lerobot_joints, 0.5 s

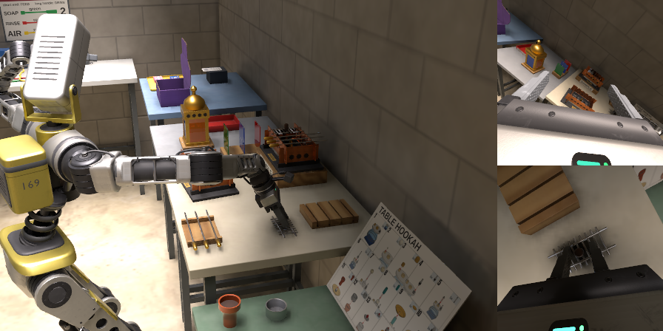R joints 98 44 -119 79 -109 61 82, 592 -353 866, 37 -28 -88, -60 -80 0, 34. L joints 67 103 18 142 -74 83 71, 253 277 1300, 97 -5 -23, 2 -96 29, 110. Torso joints 378. Base. Camera -352 -1466 1705, 54 74 -41, 81 -59 -1
{"right_j1.pos": 98.1, "right_j2.pos": 44.3, "right_j3.pos": -119.1, "right_j4.pos": 79.4, "right_j5.pos": -109.3, "right_j6.pos": 60.9, "right_j7.pos": 81.7, "right_grip.pos": 30, "left_j1.pos": 67.2, "left_j2.pos": 103.4, "left_j3.pos": 18.3, "left_j4.pos": 142.3, "left_j5.pos": -73.6, "left_j6.pos": 82.7, "left_j7.pos": 71.3, "left_grip.pos": 100, "t1.pos": 377.6, "forward.pos": 0.0, "left.pos": 0.0, "turn_left.pos": 0.0}

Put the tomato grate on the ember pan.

{"right_j1.pos": 98.5, "right_j2.pos": 44.2, "right_j3.pos": -119.6, "right_j4.pos": 79.4, "right_j5.pos": -109.0, "right_j6.pos": 60.7, "right_j7.pos": 81.7, "right_grip.pos": 0, "left_j1.pos": 67.1, "left_j2.pos": 103.5, "left_j3.pos": 18.4, "left_j4.pos": 142.3, "left_j5.pos": -73.5, "left_j6.pos": 82.6, "left_j7.pos": 71.3, "left_grip.pos": 100, "t1.pos": 377.2, "forward.pos": 0.0, "left.pos": 0.0, "turn_left.pos": 0.0}
